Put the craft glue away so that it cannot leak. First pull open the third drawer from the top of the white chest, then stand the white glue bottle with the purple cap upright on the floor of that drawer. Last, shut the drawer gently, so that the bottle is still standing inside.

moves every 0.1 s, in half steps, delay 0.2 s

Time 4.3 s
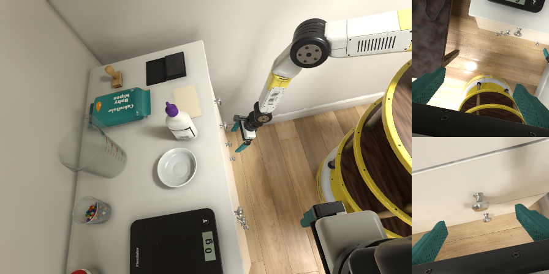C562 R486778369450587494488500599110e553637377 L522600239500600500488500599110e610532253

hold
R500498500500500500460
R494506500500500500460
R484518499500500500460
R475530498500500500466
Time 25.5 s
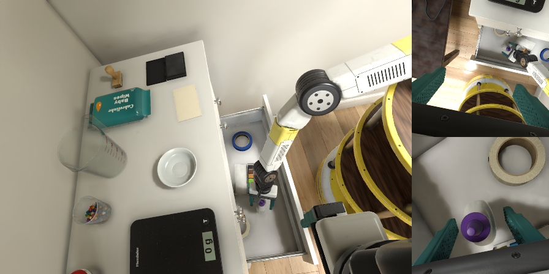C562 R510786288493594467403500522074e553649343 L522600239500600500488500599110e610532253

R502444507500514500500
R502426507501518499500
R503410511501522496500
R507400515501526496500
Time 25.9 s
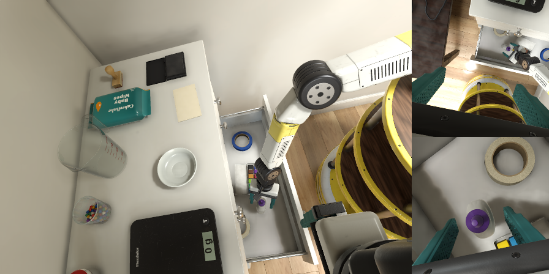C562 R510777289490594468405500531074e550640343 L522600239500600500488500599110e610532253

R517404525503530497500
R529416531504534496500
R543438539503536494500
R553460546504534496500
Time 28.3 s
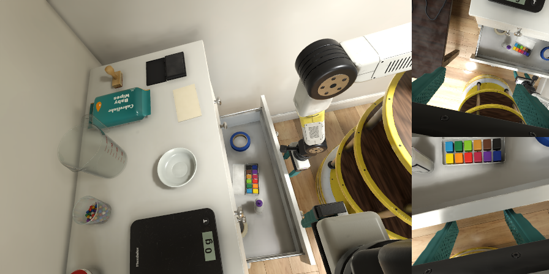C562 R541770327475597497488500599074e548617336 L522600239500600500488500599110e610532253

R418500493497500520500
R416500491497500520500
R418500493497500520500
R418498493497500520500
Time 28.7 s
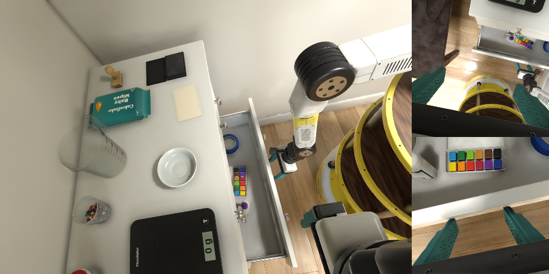C562 R525771325463593495488500599074e548620337 L522600239500600500488500599110e609532253

R418498493499500518500
R418498493499500518500
R421498493497500520500
R425496494497500520500
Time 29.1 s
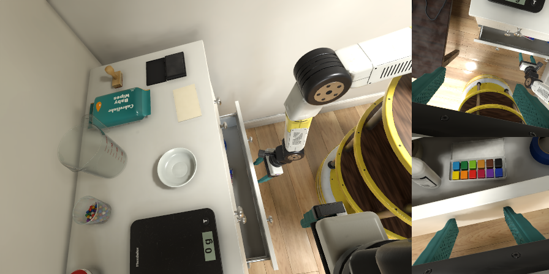C562 R507771322451587494488500599074e548624337 L522600239500600500488500599110e610532253

R436496494499500516500
R448496496500500511500
R463496498499500507500
R475496498499500504500
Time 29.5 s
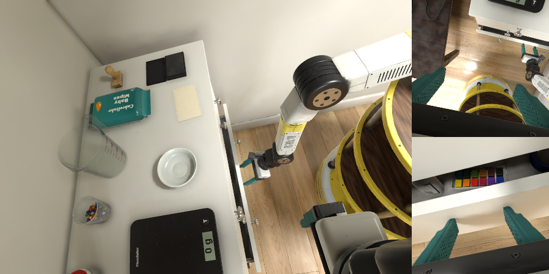C562 R492772321441580493488500599074e549630337 L522600239500600500488500599110e610532253

R480496497
R482496499
R480496497
R480498497
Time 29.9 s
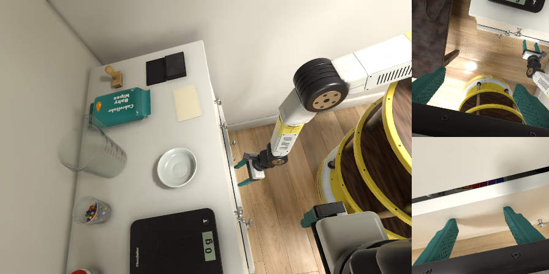C562 R486771320440579492488500599074e549633337 L522600239500600500488500599110e610532253

R482498499
R487498499
hold
hold
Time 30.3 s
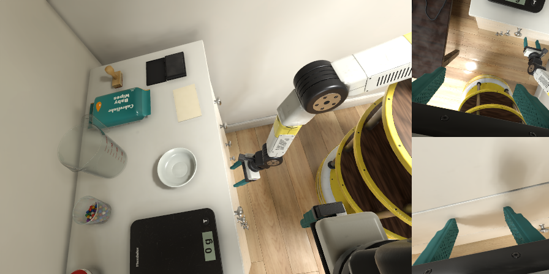C562 R481771319439579492488500599074e550634336 L522600239500600500488500599110e610532253

hold
R511492500501500499535
R528482502501500496500
R548472505501500493500
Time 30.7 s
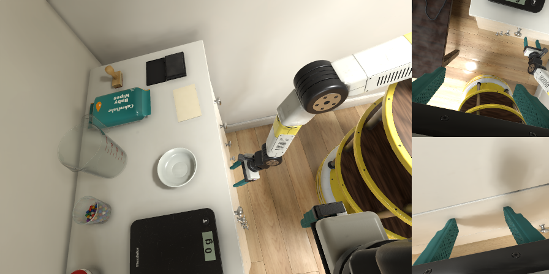C562 R481771319439579492488500599074e550634336 L522600239500600500488500599110e610532253

R561466506501500490500
R571460508501500487500
R575456509500500486500
R571458508501500487500
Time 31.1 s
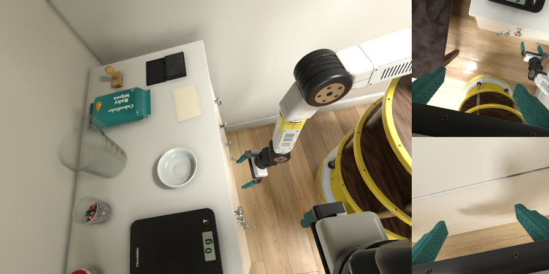C562 R492764321444583493487500599109e548624336 L522600239500600500488500599110e610532253

R561464506501500490500
R545474505500502492500
R530484504501502493500
R516492501501500496500
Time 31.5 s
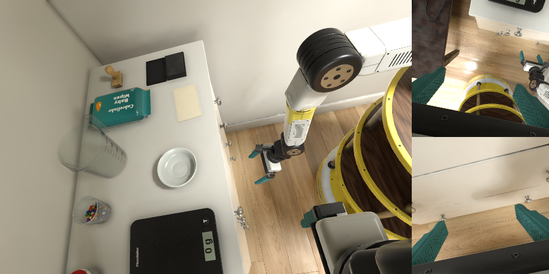C562 R507756322451587494488500599109e548610337 L522600239500600500488500599110e610532253

hold
hold
hold
hold
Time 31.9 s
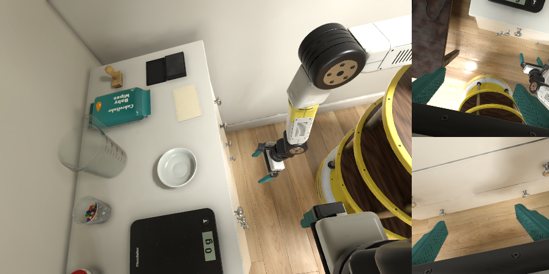C562 R509754323453588495488500599109e549607336 L522600239500600500488500599110e610532253

hold
hold
hold
hold
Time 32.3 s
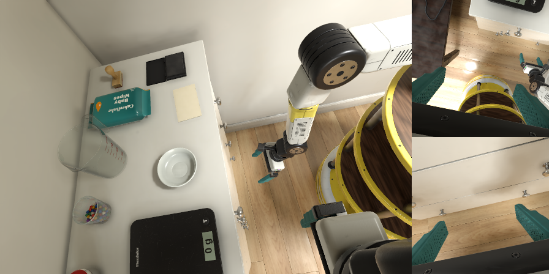C562 R509755323454588495488500599109e549607336 L522600239500600500488500599110e610532253

hold
hold
hold
hold
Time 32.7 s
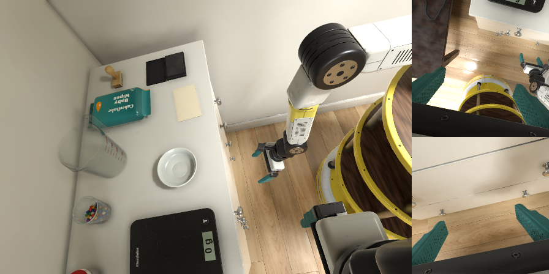C562 R509755323454588495488500599109e549607336 L522600239500600500488500599110e610532253

done
